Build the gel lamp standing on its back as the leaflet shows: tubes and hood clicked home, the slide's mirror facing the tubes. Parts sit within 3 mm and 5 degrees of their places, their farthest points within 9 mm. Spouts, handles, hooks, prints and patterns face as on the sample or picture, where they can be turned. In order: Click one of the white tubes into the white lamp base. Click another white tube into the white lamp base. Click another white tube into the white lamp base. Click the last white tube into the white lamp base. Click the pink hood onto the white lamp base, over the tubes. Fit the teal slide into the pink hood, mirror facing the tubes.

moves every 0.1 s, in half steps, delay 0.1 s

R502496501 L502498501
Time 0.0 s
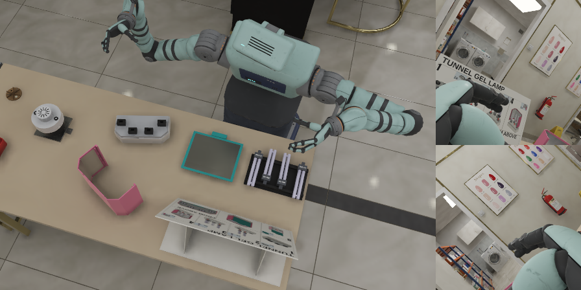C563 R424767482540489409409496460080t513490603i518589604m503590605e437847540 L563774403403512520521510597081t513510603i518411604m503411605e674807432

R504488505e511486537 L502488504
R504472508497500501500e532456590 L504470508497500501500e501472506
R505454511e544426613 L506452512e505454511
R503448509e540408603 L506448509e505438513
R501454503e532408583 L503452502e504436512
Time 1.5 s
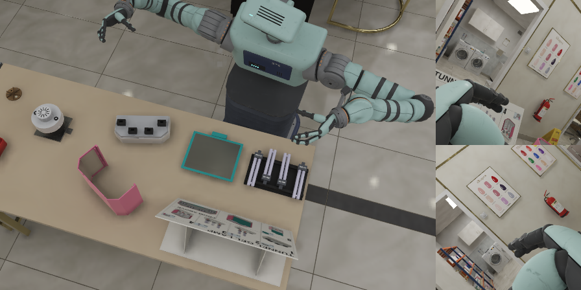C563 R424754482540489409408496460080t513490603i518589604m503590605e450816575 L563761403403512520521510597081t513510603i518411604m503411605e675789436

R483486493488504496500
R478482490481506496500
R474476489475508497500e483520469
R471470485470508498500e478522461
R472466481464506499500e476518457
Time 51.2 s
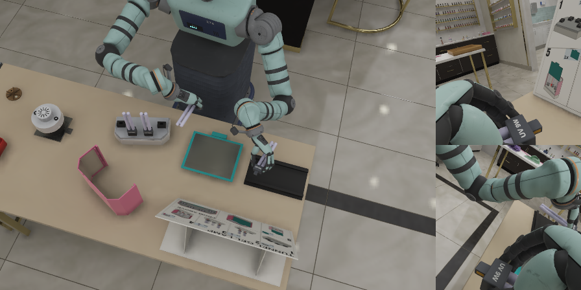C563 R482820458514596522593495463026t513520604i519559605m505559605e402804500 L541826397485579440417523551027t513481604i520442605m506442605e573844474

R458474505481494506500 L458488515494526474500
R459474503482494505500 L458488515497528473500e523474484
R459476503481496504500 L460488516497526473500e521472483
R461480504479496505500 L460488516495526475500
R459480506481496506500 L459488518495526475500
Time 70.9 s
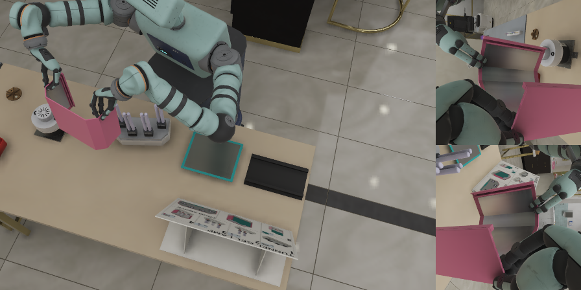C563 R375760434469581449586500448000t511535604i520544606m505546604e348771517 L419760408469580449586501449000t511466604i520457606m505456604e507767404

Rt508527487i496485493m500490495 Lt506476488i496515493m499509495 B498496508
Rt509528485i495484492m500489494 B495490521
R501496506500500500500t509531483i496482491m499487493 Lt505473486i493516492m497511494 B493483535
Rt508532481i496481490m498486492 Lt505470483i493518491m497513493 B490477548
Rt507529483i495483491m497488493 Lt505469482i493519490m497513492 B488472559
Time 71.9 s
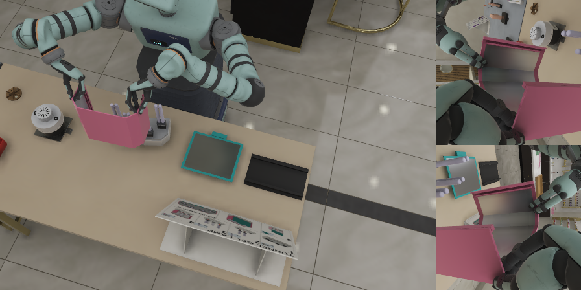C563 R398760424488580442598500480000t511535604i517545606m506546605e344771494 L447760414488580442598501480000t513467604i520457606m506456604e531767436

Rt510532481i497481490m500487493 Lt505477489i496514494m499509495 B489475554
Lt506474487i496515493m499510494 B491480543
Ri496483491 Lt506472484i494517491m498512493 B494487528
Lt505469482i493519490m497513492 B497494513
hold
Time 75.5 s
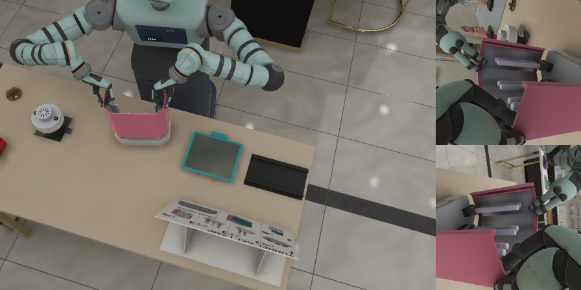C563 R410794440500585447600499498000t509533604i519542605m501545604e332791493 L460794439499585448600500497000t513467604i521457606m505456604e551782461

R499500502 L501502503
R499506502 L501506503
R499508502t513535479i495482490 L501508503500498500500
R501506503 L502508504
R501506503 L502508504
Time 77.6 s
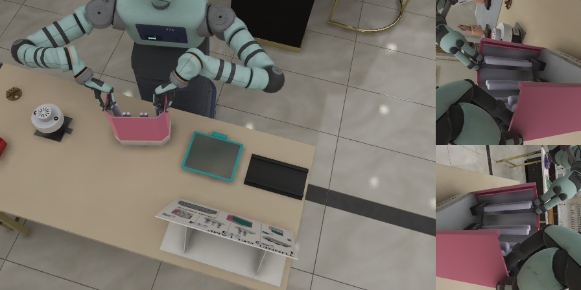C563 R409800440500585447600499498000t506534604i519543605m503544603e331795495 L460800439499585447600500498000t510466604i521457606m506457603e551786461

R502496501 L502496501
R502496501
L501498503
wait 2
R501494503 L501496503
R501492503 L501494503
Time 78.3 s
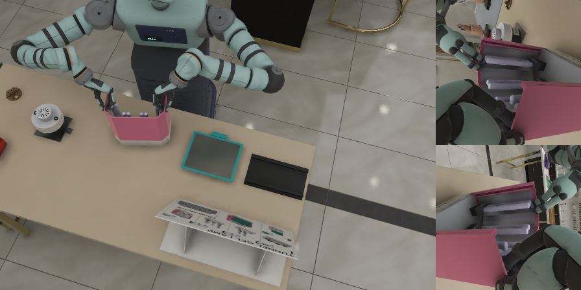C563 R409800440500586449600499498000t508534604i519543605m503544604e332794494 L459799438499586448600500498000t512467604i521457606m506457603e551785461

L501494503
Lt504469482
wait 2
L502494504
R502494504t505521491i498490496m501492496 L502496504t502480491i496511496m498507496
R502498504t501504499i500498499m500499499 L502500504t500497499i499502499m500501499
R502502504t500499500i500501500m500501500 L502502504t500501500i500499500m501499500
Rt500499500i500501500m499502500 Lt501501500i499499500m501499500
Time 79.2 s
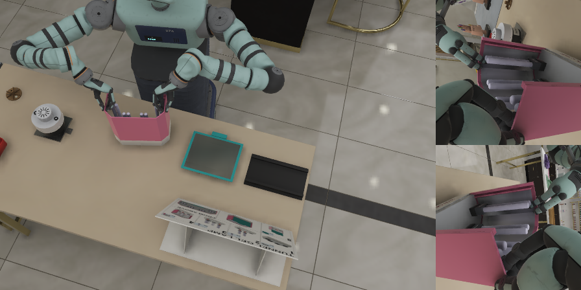C563 R409800440500586448600499498000t508533604i519544606m504545604e332794494 L459799438499585448600500498000t512467604i522456606m505456604e551785461

Rt500499500i499502500m499502500 L501500503t501502500i500499500m500498500
Rt501498500i500503500m499503500 Lt501502500i500498500m500498500
Rt502492500i500509500m500508501 Lt501507500i500490500m500493500
Rt504492500i501511500m501507501 Li501486499m500493501
Rt504495500i501512500m502504501 Lt500504500i499486499m499495501
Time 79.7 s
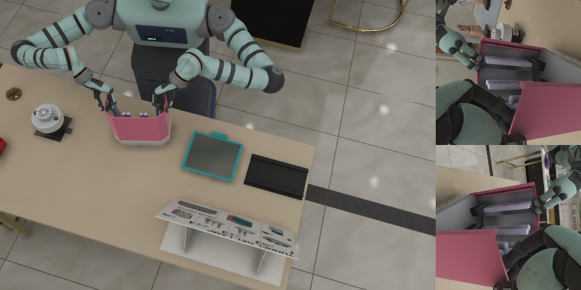C563 R409800440500586448600499498006t508529604i519546605m503549604e332794494 L460800438499585448600499497005t512471604i521455605m507452604e551785461

Rt503499500i501508500 Lt500501500i499487499
R499492504i501505500 L500490507m499499500
R499478512m501500500 L501466516i499498500
R500464517i501500500 L508450523i500504501m500499500
R501452520i501498500 L527454524497504501500i501506501
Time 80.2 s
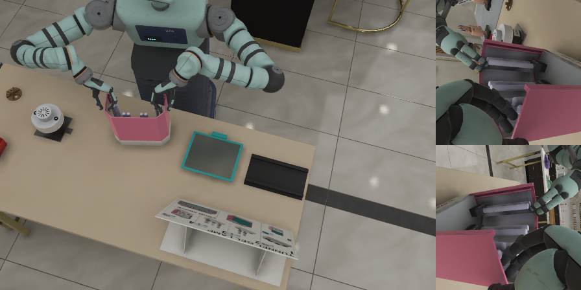C563 R409798440500586448600499498019t512525604i520559605m505554605e332793494 L460797440499586448600499497019t513475604i519440604m505447605e551783461

R495450518i500496500 L549478514496506502500i501505501
R479452512503502499500i499496500 L568522496494508501500e564542544
R462460503e490486515 L578556486494510501500e574566558
R445478491504504501500e487496523 L581566481493510503500i500501500
R435492484507504500500 L579568481493510500500
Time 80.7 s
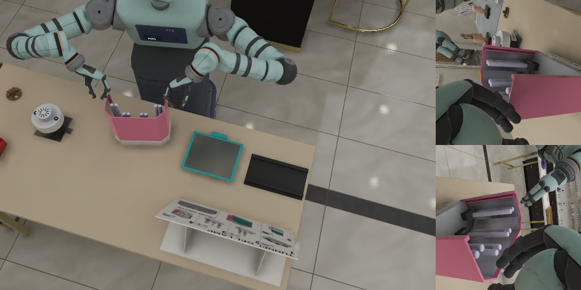C563 R404787444499586449600499497017t512525604i520554605m505554605e330787496 L473797441494583445600501491016t513475604i520446605m505446605e565787472

R437496486507504500500 L575566484493510500500
R447500488 L569560485493508500500
R461500490502502501500 L557546488496506499500
R475500495502502501500 L537530492498504499500
R487498498502502501500 L517514497498502499500
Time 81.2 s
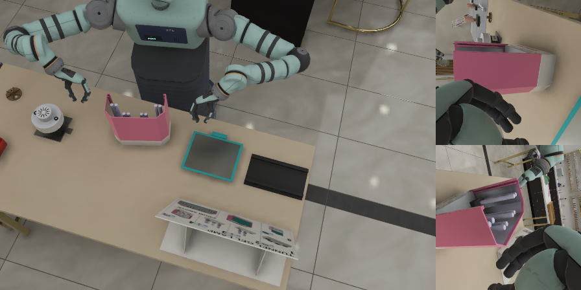C563 R389786440498589454600499495016t512525604i520554605m505554605e326786503 L493814436488580441598501482016t513475604i520446605m505446605e580797493

hold
hold
hold
hold
L501498503
R503498502
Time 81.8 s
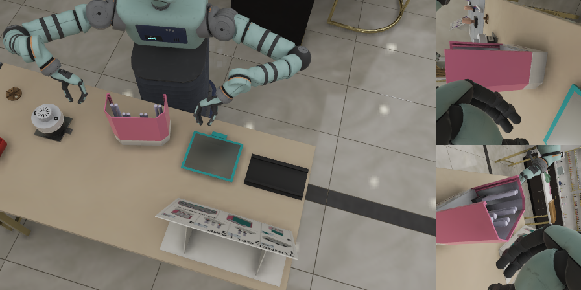C563 R388786439498589454600500494016t512525604i520554605m505554605e326786504 L495816435488579440598501481016t513475604i520446605m505446605e580798495

hold
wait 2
Li500499500
Lt500506502i500492502m499505497
Lt500518502i498479502m499515484
Lt500529500i494471499m499516471
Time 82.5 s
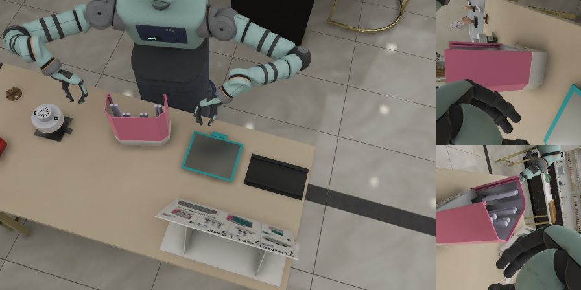C563 R388786439498589454600500494016t512525604i520554605m505554605e326786504 L495816435488579440598501481021t512479605i520441607m505450603e580798495

Lt500528497i494474496m499509466
Lt501519497i496484497
Li497493498m501501489
Lt500504499m501501495
Li499500500
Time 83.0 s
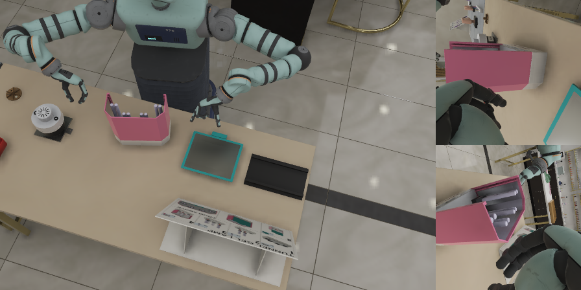C563 R388786439498589454600500494016t512525604i520554605m505554605e326786504 L495816435488579440598501481060t513510604i513410604m505463565e580798495

L507504505500502500500
L516518511497506501500m500500499e506522519
L528536519494508501500t500496501i500504501
L541550528493508500500i500505501
L548556536494508501500t500496501i500504501
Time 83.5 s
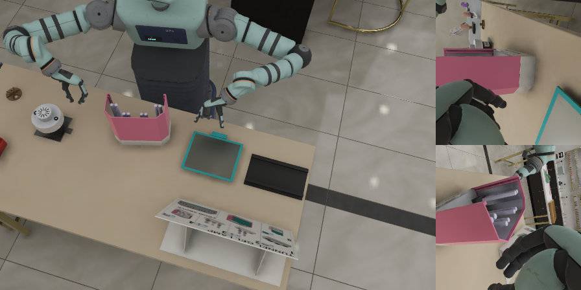C563 R388786439498589454600499494016t512525604i520554605m505554605e326786503 L499822438485578439597501477057t513508604i513413605m505464563e582802500

L550558537496506502500t500496501i500504501
L544552531497504501500t500486502i500514502m500500498
L535540524498504499500t500497500i500502500m500499500
L520524516498502499500t500488501i500512501m500500499
L509510508t500505499i500495499m500500501
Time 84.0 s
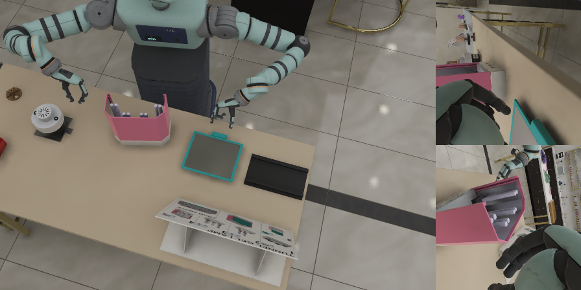C563 R388786439498589454600500494016t512525604i520554605m505554605e326786503 L510836446481575437596501472043t513499606i513423606m505463562e585813520

Lt500505499
hold
hold
L495510489
L490524476i500499500
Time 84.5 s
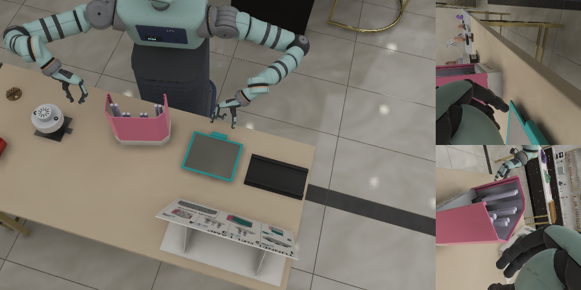C563 R388786439498589454600500494016t512525604i520554605m505554605e326786503 L511838446481575437596500472049t513503605i513419605m505463562e585814522

L489528473501502498500
L492526477t500498500i500503500
L493522483500500500500t500495500i500505500
L494516488
Lt500496500i500504500
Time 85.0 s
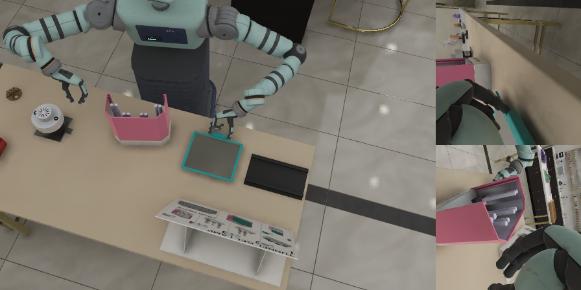C563 R388786439498589454600500494016t512525604i520554605m505554605e326786503 L508846439481576438596500471044t513500605i513423605m505463562e583818515

L500498500t500496500i500504500
Lt500496500i500505500
Li500504500
Lt500499500i500502500
Lt500494500i500506500m500500498
L499494502t500490500i500511500m500500497
L499472497t500490500
L499448494t500488500i501512500m500500497e504478481
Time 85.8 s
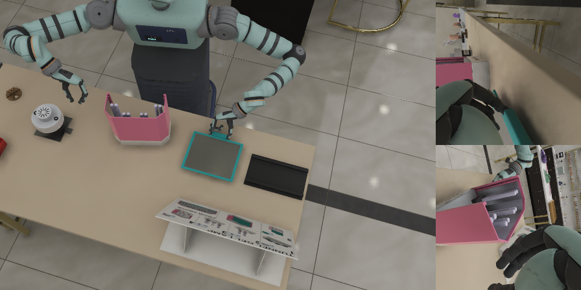C563 R388786439498589454600500494016t512525604i520554605m505554605e326786503 L508846439481576437596500471038t513496605i513427605m505463561e582819514

L497434491
L494428484m500500497
L493426475
L492428473
L489432466m500500498
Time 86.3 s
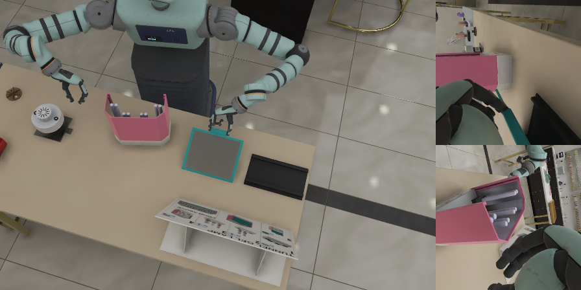C563 R388786439498589454600500494016t512525604i520554605m505554605e326786503 L507831435481576438596500471037t513496605i513428606m505463557e583809506

L488436460
L486442456
L484446453m500500498
L481450446
L481454443
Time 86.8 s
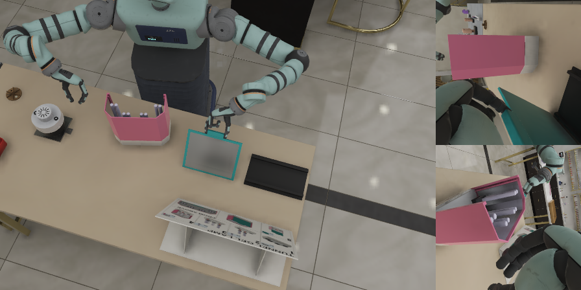C563 R388786439498589454600500494016t512525604i520554605m505554605e326786503 L503813422481576438596500471037t513496605i513428606m505463554e579802492

L483452447
L485444455
L485434465
L482426477500498500500
L467422494503496499500
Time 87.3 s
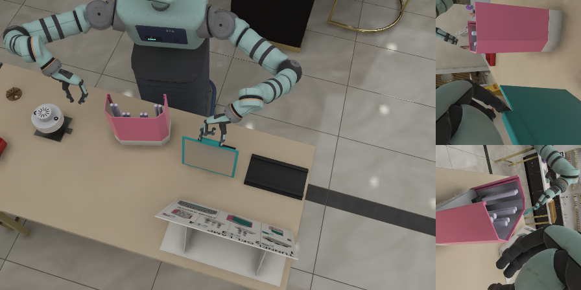C563 R388786439498589454600500494016t512525604i520554605m505554605e326786504 L499799408481576438596500471037t513496605i513428606m505463553e569796477

L450422512506496499500
L437424524507496497500
L428426533508494498500
L428428538508494498500
L428430540509494497500
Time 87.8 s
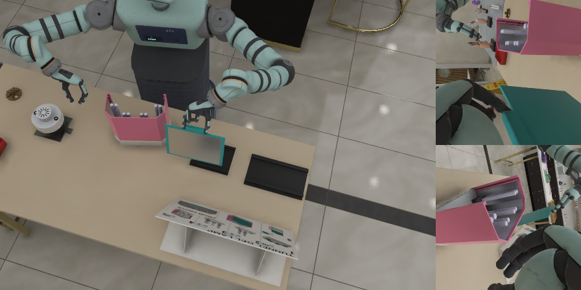C563 R388786439498589454600500494016t512525604i520554605m505554605e326786504 L487781410484580442597500474037t513496605i513428606m505463553e559782467

L429432543511494498500
L429434546513492499500
L430436552514492497500
L431438554512494496500
L431442557512494496500
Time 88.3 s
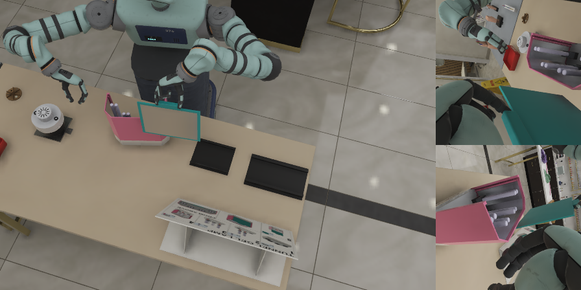C563 R388786439498589454600500494016t512525604i520554605m505554605e326786504 L465761423492587451598500482037t513496605i513428606m505463553e544765461

L432446563514492497500
L435452569516490499500
L437460573517490497500
L443468579517490497500
L446476585518490495500
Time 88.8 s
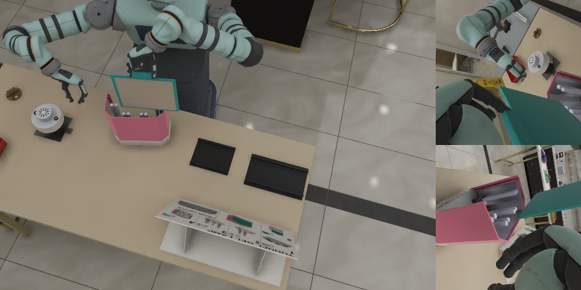C563 R388786439498589454600500494016t512525604i520554605m505554605e326786504 L445749440499593464599498490037t513496605i513428606m505463553e527748462

L454486587518492495500
L463496579517492497500
L476508527513494499500
L489514473507496500500
L499514453504498501500t502488499i500511499m500499499
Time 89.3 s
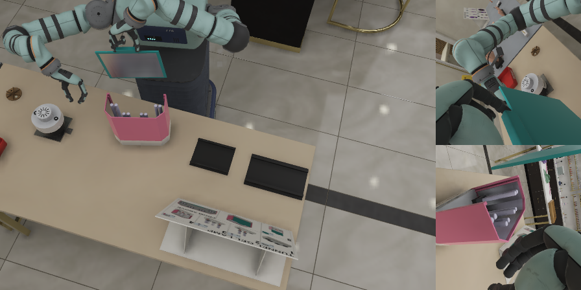C563 R388786439498589454600499494016t512525604i520554605m505554605e326786503 L434746460505597478600494498037t513496605i513428606m505463553e517739466

L501510460
L504502481
hold
hold
Lt499489500
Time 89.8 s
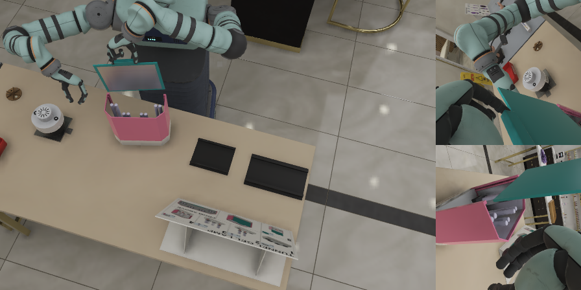C563 R388786439498589454600499494016t512525604i520554605m505554605e326786504 L433750451505598481600495499038t514495604i513428605m505462552e516742464

hold
hold
L504496501
hold
L503496502
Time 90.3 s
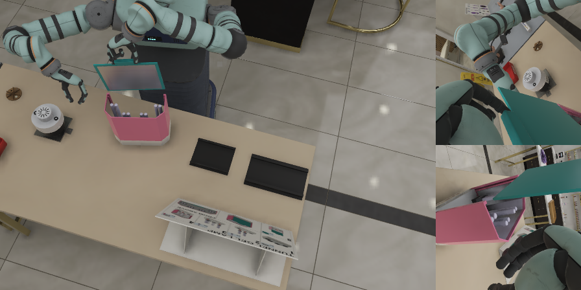C563 R388787439498589454600499494016t512525604i520554605m505554605e326786503 L433750450505598481600495499038t513496604i513428605m505462552e516742464

hold
hold
L503502499500502500500
L501506498
L501506496500502500500
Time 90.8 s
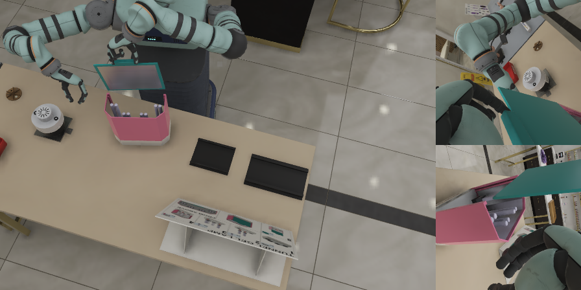C563 R388786439498589454600499494016t512525604i520554605m505554605e326786504 L433750450505598481600495499038t513496604i513428605m505462552e516742464

L502506497500504500500
L503508502
L502510508
L502506511
L504502512500502500500
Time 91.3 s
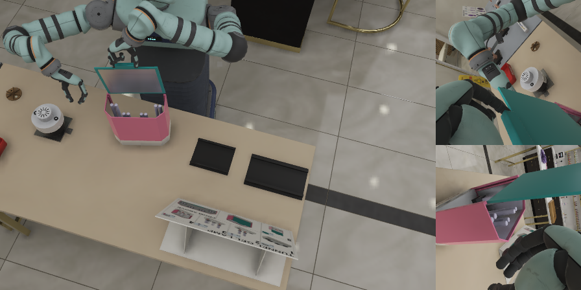C563 R388787439498589454600499494016t512525604i520554605m505554605e326786504 L433753450505598481600495496038t513496604i513428605m505462552e516744462

L503500514
L503500514
L503500514
L501500513500502500500
L498502511t499488500
